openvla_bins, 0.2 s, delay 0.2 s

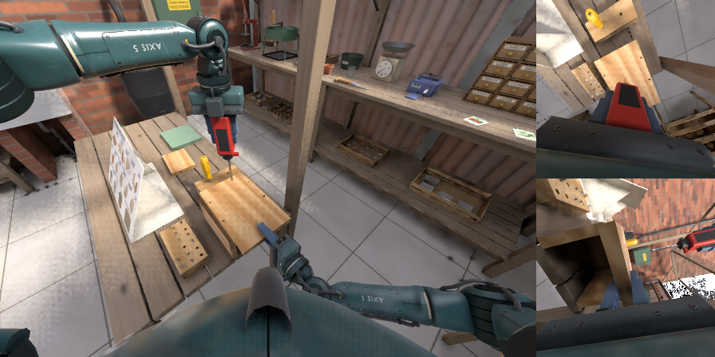R -17 148 559, -62 -54 57, -1 -72 -69, 18. L -111 -104 496, 0 73 69, 100 0 0, 42. Base. Head 0 44. Camera 633, 0 -72 -70

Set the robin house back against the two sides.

125 131 128 128 127 127 0 128 128 128 128 128 128 74 128 128 128 128 128
